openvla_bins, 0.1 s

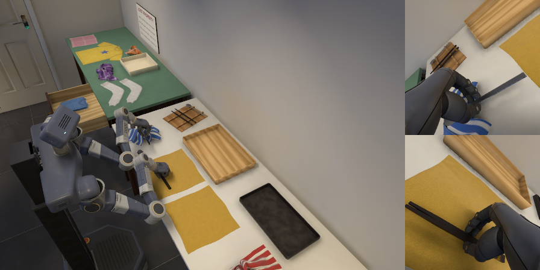R -243 246 1750, 0 75 66, 87 -33 38, 16, tips 15 28 124, 24 59 126, 7 59 125, -10 43 56, -22 42 51. L -377 -2 1887, -1 75 66, -86 33 -38, 5, tips 15 -35 124, 24 -54 126, 6 -56 125, -11 -43 56, -22 -42 51. Base. Camera 2159, 0 -75 -66

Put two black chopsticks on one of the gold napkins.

128 128 128 128 128 128 68 128 128 128 128 130 128 128 130 128 128 128 129 128 127 129 128 128 128 128 128 128 0 128 128 128 128 128 128 128 128 128 128 128 128 128 128 128 128 128 128
